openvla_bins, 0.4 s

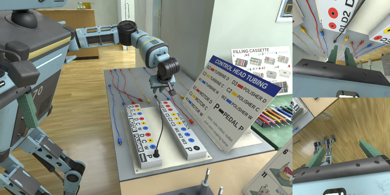R -229 75 313, -1 88 47, -8 47 -88, 110. L 58 -36 964, -17 43 89, -97 11 -23, 23. Base. Camera 525, 1 -88 -47

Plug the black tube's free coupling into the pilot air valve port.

128 128 128 128 128 128 255 129 143 174 151 144 142 54 128 128 128
